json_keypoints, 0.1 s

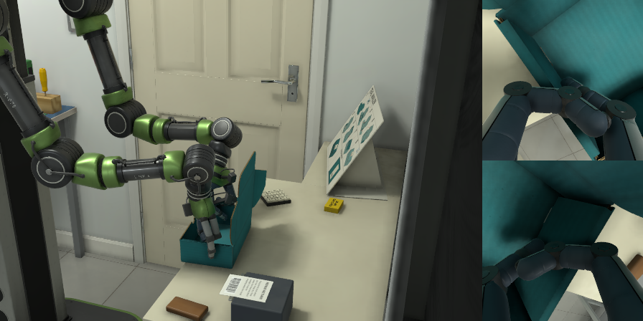R 593 -101 821, 33 -20 -92, 62 -69 37, 7, tips 0 -28 145, 12 -22 98, -12 13 148. L 558 93 815, 30 -12 -95, -55 -83 -8, 0, tips 0 6 143, 12 17 85, -12 -12 146. Base. Camera 1027 -1195 1563, -29 88 -39, 95 32 1
{"right": {"points": [553.3, -76.5, 932.1, 584.6, -91.4, 816.4, 601.3, -110.0, 826.5], "thumb": [0.0, -28.4, 144.7], "index": [11.5, -21.7, 97.7], "middle": [-11.5, 13.1, 147.6]}, "left": {"points": [521.6, 107.3, 928.5, 552.5, 85.0, 814.3, 563.6, 101.5, 815.8], "thumb": [0.0, 6.0, 143.3], "index": [11.5, 16.7, 85.2], "middle": [-11.5, -12.1, 146.5]}, "base": [0.0, 0.0, 0.000]}

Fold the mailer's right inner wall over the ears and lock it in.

{"right": {"points": [553.7, -75.9, 930.2, 586.9, -93.1, 815.7, 599.4, -106.9, 823.1], "thumb": [0.0, -12.4, 144.7], "index": [11.5, -21.5, 97.7], "middle": [-11.5, -6.9, 138.6]}, "left": {"points": [522.8, 106.8, 916.5, 552.1, 85.3, 801.7, 563.2, 101.9, 803.1], "thumb": [0.0, -17.6, 127.7], "index": [11.5, 14.8, 98.6], "middle": [-11.5, 5.1, 138.7]}}
